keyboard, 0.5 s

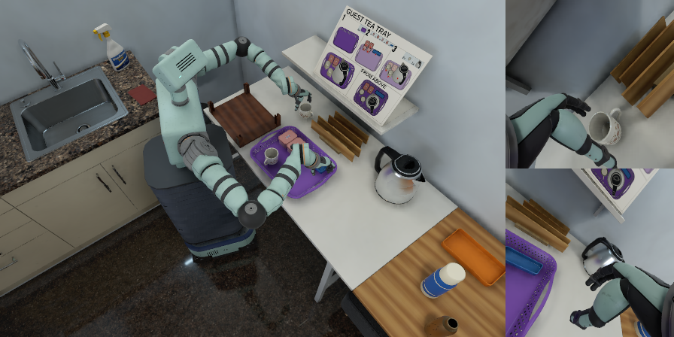R 192 1111 725, 0 100 0, 96 0 27, 47, tips 12 9 104, 18 69 105, 4 69 105. L 165 1201 1195, -1 100 0, -80 0 -60, 78, tips 13 6 105, 18 -85 105, 3 -85 105. Base. Camera 1318, -6 83 56, 100 8 0

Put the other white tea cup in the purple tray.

L> d16 w25 q2
